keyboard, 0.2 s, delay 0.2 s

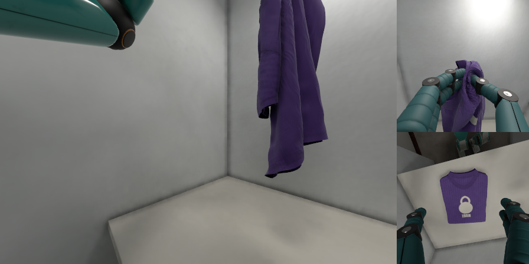R 326 -61 -31, 1 100 1, -53 0 85, 126, tips 0 -75 146, 12 74 147, -12 74 147. L 181 -448 340, 79 1 61, 61 -2 -79, 3, tips 0 18 144, 12 -2 145, -12 -3 146. Base. Head 40 0. Camera 308, 0 0 100, 100 0 0

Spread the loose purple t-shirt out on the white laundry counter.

R> d5 s13 e1 L> d11 s11 e1 x3 B 3 6 1.3
